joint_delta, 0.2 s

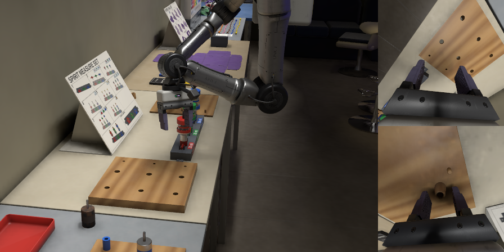R joints 40 48 -87 88 54 -56 64, 405 -313 38, 0 0 -100, 25 97 0, 47. L joints -8 -12 18 125 -23 -115 -86, 288 316 179, -11 18 -98, 84 54 0, 67. Torso joints 606. Base. Camera 57 1659 701, 13 -92 -36, -99 -15 2

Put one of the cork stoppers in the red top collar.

R492486496472498517494500 L500500500499500501500500 B500500500
